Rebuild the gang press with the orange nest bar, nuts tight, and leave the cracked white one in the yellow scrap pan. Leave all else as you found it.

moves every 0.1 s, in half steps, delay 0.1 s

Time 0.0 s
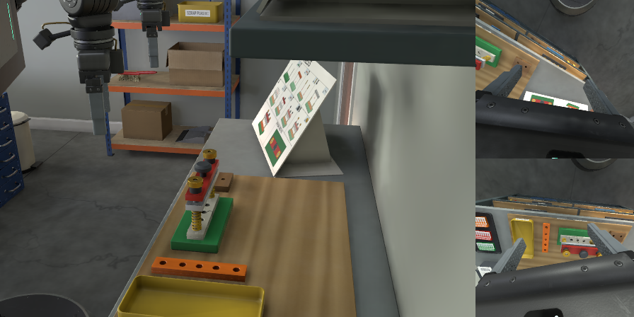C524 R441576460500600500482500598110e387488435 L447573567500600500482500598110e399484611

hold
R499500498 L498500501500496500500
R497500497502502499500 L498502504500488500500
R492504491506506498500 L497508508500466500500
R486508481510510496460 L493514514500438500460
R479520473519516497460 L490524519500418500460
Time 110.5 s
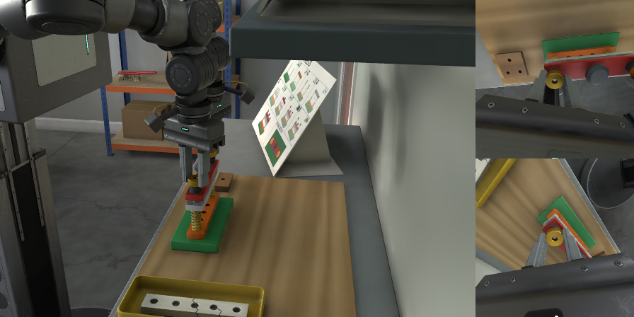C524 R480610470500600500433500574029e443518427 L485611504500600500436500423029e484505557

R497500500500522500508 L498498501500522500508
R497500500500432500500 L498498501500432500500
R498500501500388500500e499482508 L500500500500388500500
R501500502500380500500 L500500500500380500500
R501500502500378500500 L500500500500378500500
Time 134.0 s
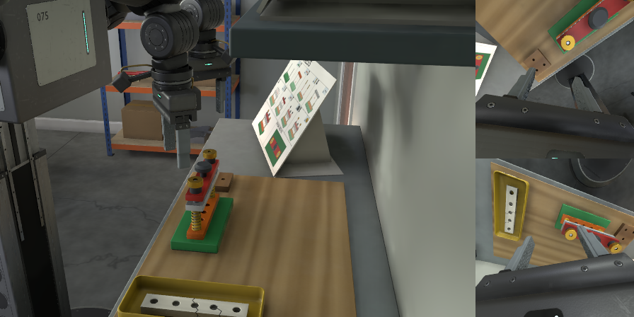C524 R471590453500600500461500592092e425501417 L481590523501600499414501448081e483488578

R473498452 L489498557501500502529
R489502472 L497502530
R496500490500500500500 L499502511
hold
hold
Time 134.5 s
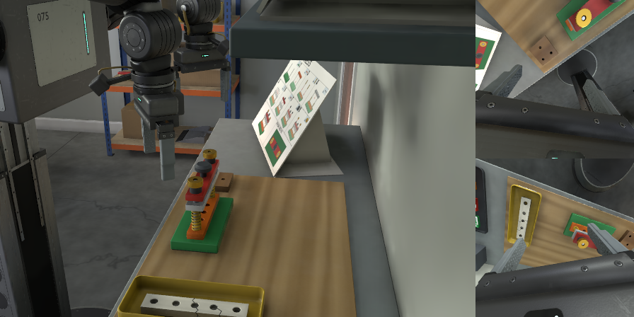C524 R467590447500600500461500592110e419501412 L480590531500600500414500448110e484487585

hold
R500500500
hold
hold
hold
hold
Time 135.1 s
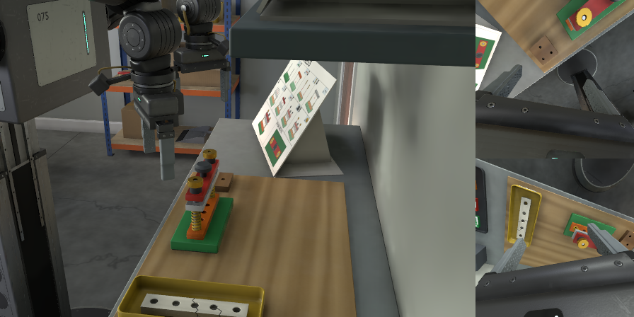C524 R467590447500600500461500592110e420501412 L480590531500600500414500448110e484487585

hold
hold
hold
hold
hold
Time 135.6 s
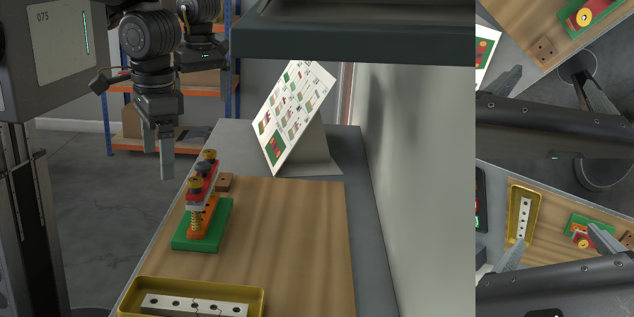C524 R467590447500600500461500592110e420501412 L480590531500600500414500448110e484487585

hold
hold
hold
hold
hold
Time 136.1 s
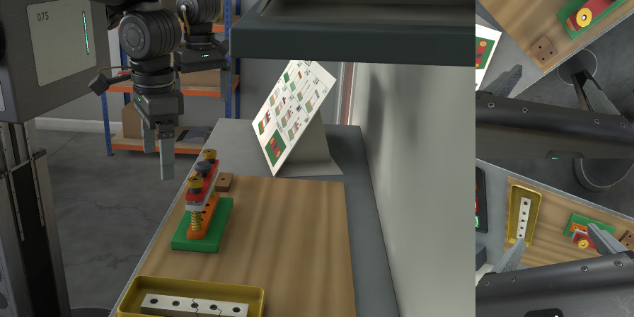C524 R467590447500600500461500592110e420501412 L480590531500600500414500448110e484487585

done
